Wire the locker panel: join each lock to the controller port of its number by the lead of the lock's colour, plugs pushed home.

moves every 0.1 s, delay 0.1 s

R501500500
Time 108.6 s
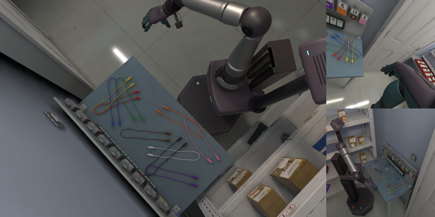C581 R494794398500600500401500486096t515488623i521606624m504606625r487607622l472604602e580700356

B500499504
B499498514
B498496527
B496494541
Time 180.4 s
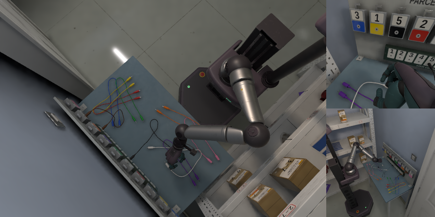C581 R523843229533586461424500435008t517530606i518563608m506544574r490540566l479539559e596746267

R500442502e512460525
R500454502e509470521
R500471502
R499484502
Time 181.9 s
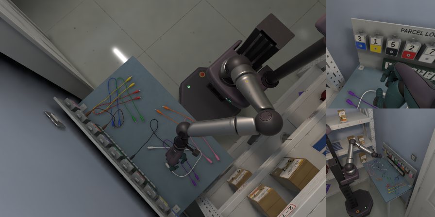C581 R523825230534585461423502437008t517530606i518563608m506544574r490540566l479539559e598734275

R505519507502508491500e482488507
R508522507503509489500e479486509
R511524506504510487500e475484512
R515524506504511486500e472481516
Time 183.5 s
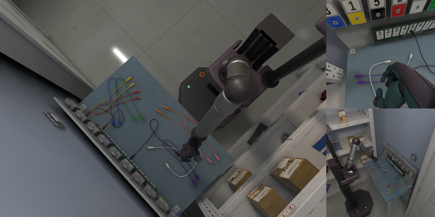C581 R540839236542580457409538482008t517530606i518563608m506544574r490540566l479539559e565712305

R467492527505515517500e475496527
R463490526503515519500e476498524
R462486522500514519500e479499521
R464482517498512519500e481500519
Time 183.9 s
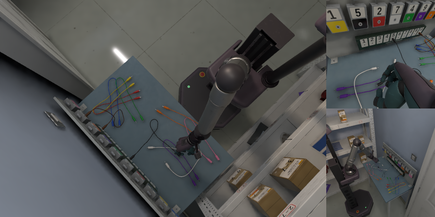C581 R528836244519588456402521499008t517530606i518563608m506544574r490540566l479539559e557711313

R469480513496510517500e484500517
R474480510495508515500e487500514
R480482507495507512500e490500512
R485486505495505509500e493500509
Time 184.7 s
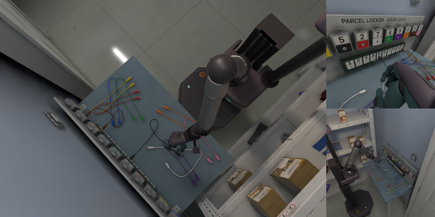C581 R516828247495586449401500511008t517530606i518563608m506544574r490540566l479539559e552711319

hold
R500501502500499500500
R500507502500493500500
R499515501500486500500
R498526501500477500500
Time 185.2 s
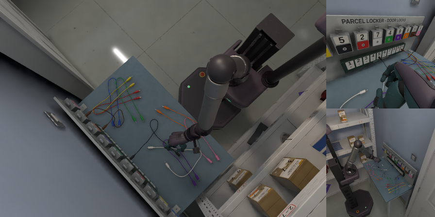C581 R516829247496586449400500508008t517530606i518563608m506544574r490540566l479539559e550712319

R498534501500470500500
R499539501500465500500
R500541501499462500500
R500543501499461499500
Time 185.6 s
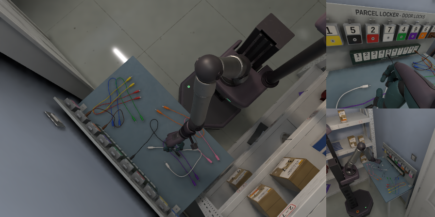C581 R516839247511586451403500477008t517530606i518563608m506544574r490540566l479539559e534721324

R500546501499461499500
R499551501499463500500
R499554501499467500500
R499551501499476501500
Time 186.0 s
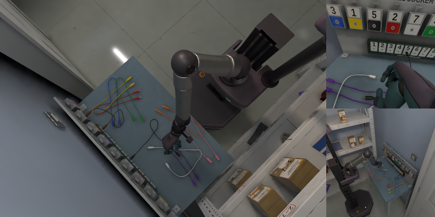C581 R517854247531586459420501441008t517530606i518563608m506544574r490540566l479539559e514741336

R499544501499485501500
R500529501
R500516501
hold
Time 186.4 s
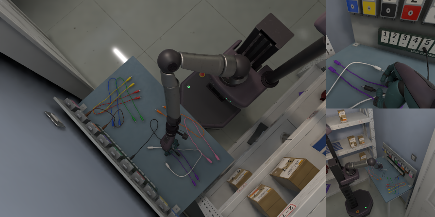C581 R516867247537586464431500428008t517530606i518563608m506544574r490540566l479539559e507755341

hold
hold
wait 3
R501499499
hold
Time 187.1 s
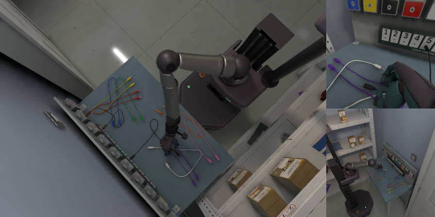C581 R516868247537586464431500428008t517530606i518563608m506544574r490540566l479539559e507756341

hold
hold
hold
R507504496500499500500
R512509491
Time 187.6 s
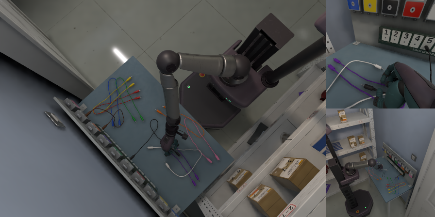C581 R517868247537586464431500427008t517530606i518563608m506544574r490540566l479539559e507756340

R516516488
R515519488500499499500
R512520492
R507517495
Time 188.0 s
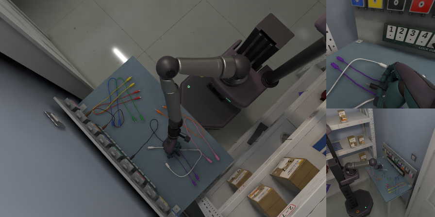C581 R521873243538586465432500427008t517530606i518563608m506544574r490540566l479539559e506760334

R504512499
hold
hold
hold
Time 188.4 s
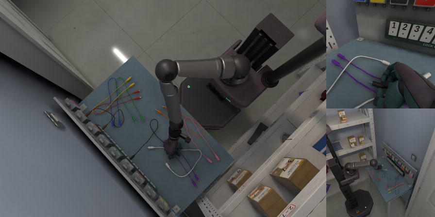C581 R522876242538585465432500427008t518531606i518563608m506544574r490540566l479539559e505763333

R501501500
hold
Rt500504501i501495500
R501502500
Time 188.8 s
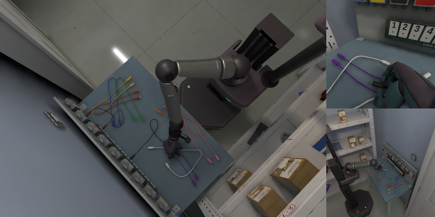C581 R522876242538585465432500427007t518531606i518562608m506544574r490540566l479539559e505763333

R501503500i501495500
Rt499503500i500495500
Rt499500500i500499500
Rt499503498i500495497m500500499r500500499l500500499
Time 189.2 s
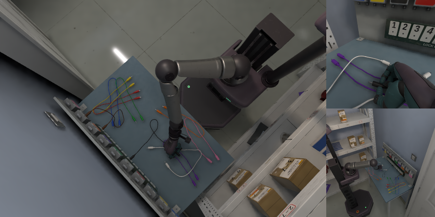C581 R522876242538585465432500427002t519534606i518558609m506544574r490540566l479539559e505763333

Rt500509496i502490495m500500497r500500497l500500498
Rt500512494i502487493l501500497
R501501501t500512494m500500497r500500497
R502495501t500513494i500488493m500500497r500500497l501501497
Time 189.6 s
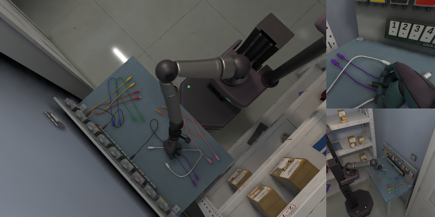C581 R522876242538586465432500427001t518534606i526556609m507544571r490540563l479539557e505763333

R502488501m500500497r500500497
R501481501m500500497r500500497l500500498
R501476501t502512494m500500497r500500497l500500498
R500480501t502508496i500492495m500500497l500500498
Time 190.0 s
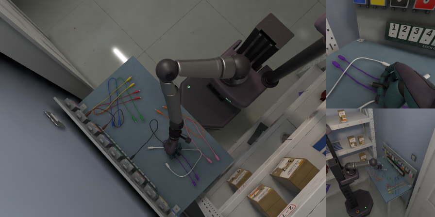C581 R522872242538585465432500427001t517534606i520556609m507544567r491540560l479540554e507759334

R501487501t501506497i500493496m500500497r500501497l500501498
Rm500500497
Rm500501498l500501499
Rr499501499l500501499
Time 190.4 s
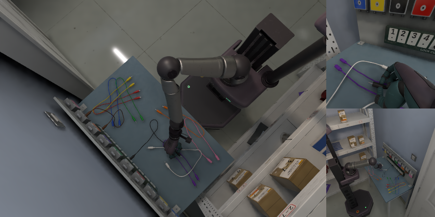C581 R522869242538585465432500427001t517534606i518556609m507544563r491541557l479541552e507756334

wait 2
Rr500501499
R500499500500501500500
R498494497500506500500
R496487494501514500500
R493477489501523499500
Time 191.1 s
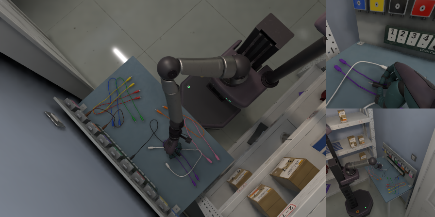C581 R521868242538585464430500429001t517534606i518556609m507545563r490542556l478542551e509753332

R491470486502531499500e537452451
R489465483502536499500t501507497r500501500e547449446
R488462481502539499500t501509496i502491495e556449445
R487461481501541499500t501510495i502490494
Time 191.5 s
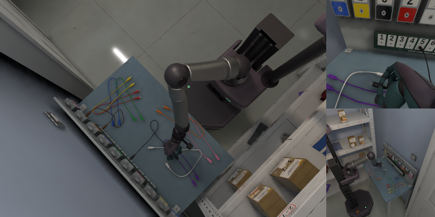C581 R518860237526586455411503454001t517534606i518556609m507545563r490543556l478542551e521739316

R487460480501542498500t501511494i502489493
R487459480501542498500t501512494i502488493
R488458479500542498500t502513493i503487492e556473466
R489458478500542498500e544483474
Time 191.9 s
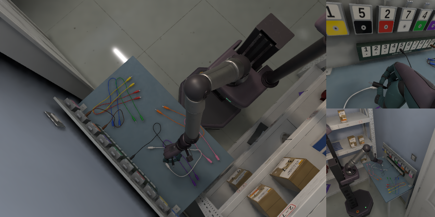C581 R513848230506586449400505496001t517534606i521556609m507545563r490543556l478542551e540727303

R490460478500542497500
R489461478500542497500
R489462477500541496500
R483465472499540496500
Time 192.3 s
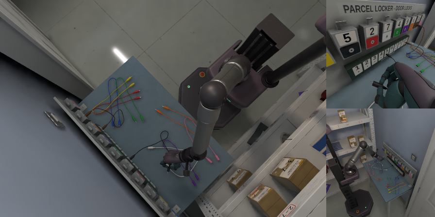C581 R507835223485585450408507540001t517534606i518556609m507545563r490543556l478542551e548725297

R477469468499537497500
R474479467499527497500
R474489471500517498500
R481496481
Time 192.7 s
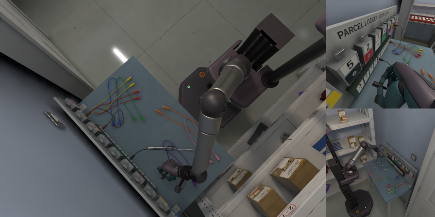C581 R500827213471586458429510570001t517534606i518556609m507545563r490543556l478542551e547733289

hold
R495498497t500509495i502490494m500500499
Rt500506497i502493496r500500499
R499499501499500501500
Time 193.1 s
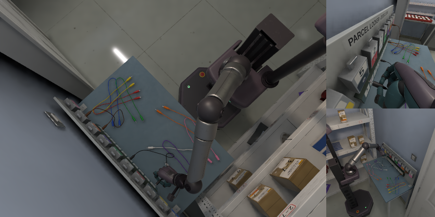C581 R496826210469586460432510573001t517534606i518556609m507545563r490543556l478542551e546736287

hold
hold
hold
hold
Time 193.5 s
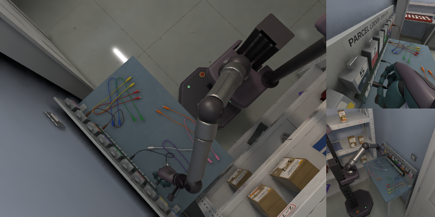C581 R496826209469586459432510573001t517534606i520556609m507545562r490543556l478541551e546736287

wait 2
R498497499504503496500
R496496497507506492500
R494497495507506492500
R494499496
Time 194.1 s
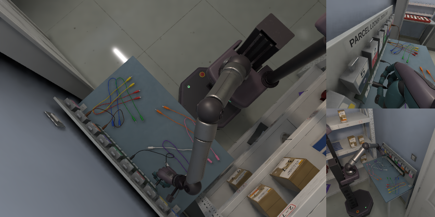C581 R495826209471589464435510576001t517534606i520556609m507545562r490543556l478541551e545740285

R495499496
R495499497
R495498496
R495499496
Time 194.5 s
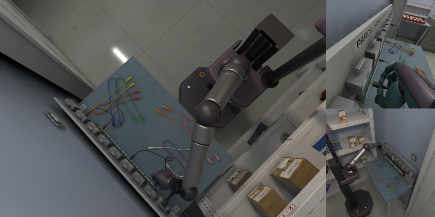C581 R494826207473591467438510577001t517534606i520556609m507545562r490543556l478541551e544742284

R496499497
R497499498t501507497i500492495
Rt502509496i501490494
Rt502510495i501489493
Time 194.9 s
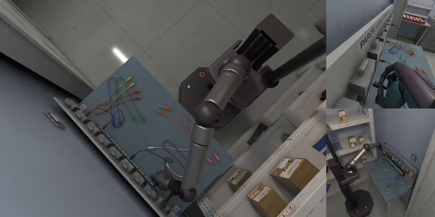C581 R493826206473590467438510577001t516534606i519556609m507545562r490543556l478541551e544744283

Rt503511495i503488493
Rt503513494i503487492
Rt503516491i504484489m500500501r499500500
Rt505525484i506477481r500500501l500500501
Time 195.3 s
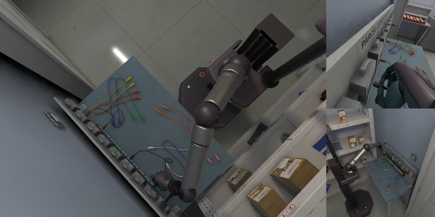C581 R493826206473590467437510577001t516535606i518556609m507545563r490543556l478542551e544744283

R499499501t506529479i507473476
R497498499t506529478i507473475
R496498497t506529478r500500499l500500499
R494498495
R493498494
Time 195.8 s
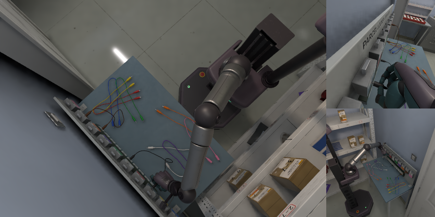C581 R492826205473591467437510577000t516536606i518557609m507545563r490543556l478542551e544745282

R492497493
R491497492t506527480i507470474
hold
hold
